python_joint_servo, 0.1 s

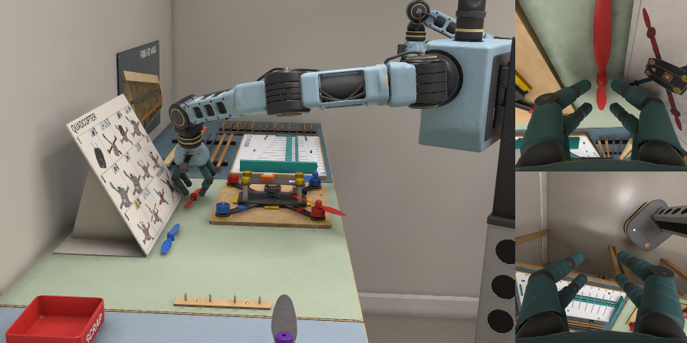R joints 119 98 -92 120 -79 115 70, 326 -423 254, 0 0 -100, -70 71 0, 42, tips 19 -29 131, 19 29 131, -19 29 131, -19 -29 131. L joints 84 32 -102 45 -65 64 31, 641 252 31, 14 -31 -94, 91 41 0, 25, tips 19 20 132, 19 -21 131, -19 -21 131, -19 21 131. Torso joints 719. Base. Camera -367 1554 509, 51 -82 -26, -84 -54 2
right.servo_j([2.073, 1.708, -1.599, 2.097, -1.385, 2.005, 1.224])
right.gripper.move(0.042)
right.move_thumb(0.019, -0.029, 0.131)
right.move_index(0.019, 0.029, 0.131)
right.move_middle(-0.019, 0.029, 0.131)
right.move_ring(-0.019, -0.029, 0.131)
left.servo_j([1.458, 0.560, -1.779, 0.786, -1.139, 1.118, 0.535])
left.gripper.move(0.025)
left.move_thumb(0.019, 0.020, 0.132)
left.move_index(0.019, -0.021, 0.131)
left.move_middle(-0.019, -0.021, 0.131)
left.move_ring(-0.019, 0.021, 0.131)
torso.move(0.719)
base.move(0.000, 0.000, 0.000)

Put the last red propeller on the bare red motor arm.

right.move_thumb(0.019, -0.030, 0.131)
left.servo_j([1.443, 0.553, -1.778, 0.773, -1.139, 1.106, 0.526])
